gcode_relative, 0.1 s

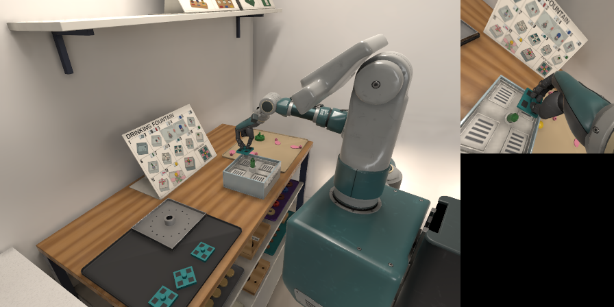R 611 -375 1048, 0 0 -100, 97 22 0, 6, tips 15 33 124, 24 56 126, 6 54 125, -10 41 60, -22 40 55. Base. Camera -43 392 1565, 61 -63 -48, -73 -68 -3

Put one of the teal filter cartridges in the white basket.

G91 G1 X4.2 Y-9.5 Z-17.1 A0.0 B0.0 C0.0 S0.0
